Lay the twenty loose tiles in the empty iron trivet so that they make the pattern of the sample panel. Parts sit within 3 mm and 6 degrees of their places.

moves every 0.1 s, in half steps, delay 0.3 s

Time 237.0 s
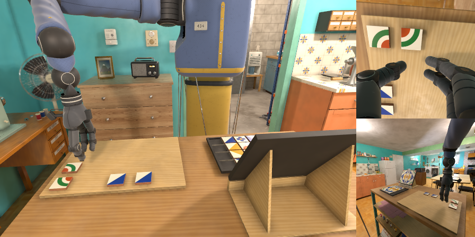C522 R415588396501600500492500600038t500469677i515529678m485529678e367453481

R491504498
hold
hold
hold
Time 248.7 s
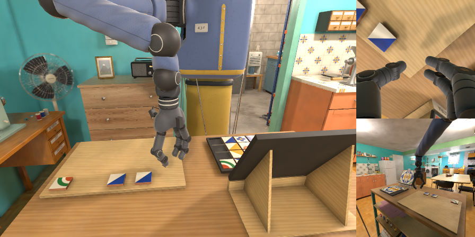C522 R496587384502600501568498573038t500469677i515529678m485529678e406462433

R400504481499548504500e459502538
R419506485498540502500e468508530
R436508490500530502500
R455508491500522502500
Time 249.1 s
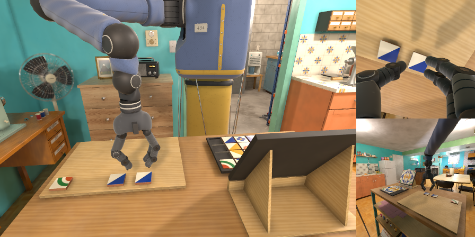C522 R465587378501600500595499532038t500469677i515529678m485529678e392463446

R470508494498516502500
R485504497498508502500
R496502501
hold
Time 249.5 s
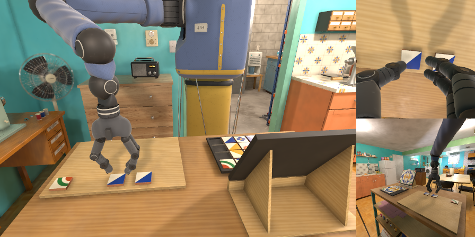C522 R452590376500600501599500511038t500469677i515529678m485529678e386464451

R502498502
hold
hold
R502508502
R502518502
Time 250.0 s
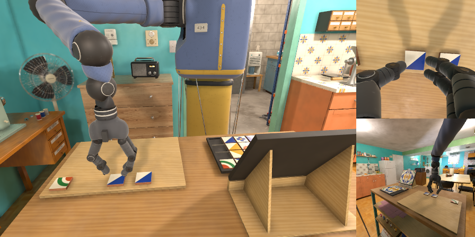C522 R450591375500600500600500509038t500469677i515529678m485529678e386465452

R502520502
R502518502
R502514502
R502508502
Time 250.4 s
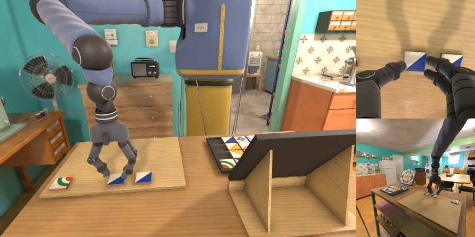C522 R450594375500600500600500509038t500469677i515529678m485529678e386467452

hold
hold
R502498502t500504500i500495500m500496500
Rt500508500i500493500m500493500
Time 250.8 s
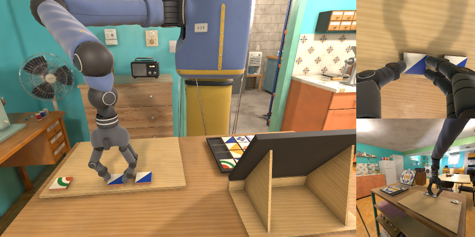C522 R450597375500600500600500509038t500469677i515529678m485529678e387469451

Rt500506498i500495499m500496499
Rt500512496i500490497m500491497
Rt500515495i500487496m500488497
Rm500488497
hold
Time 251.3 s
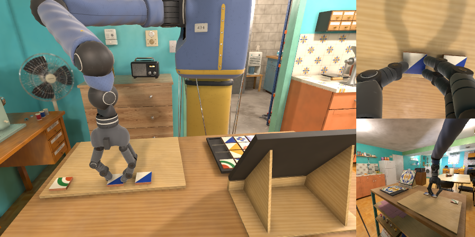C522 R451597375500600500600500509029t500474676i515525678m485525678e387469451

hold
R502494502
R505484503
R518468508500494500500
R536456515500484500500
R562456523500470500500e514476480
R587466530500460502500e526478468
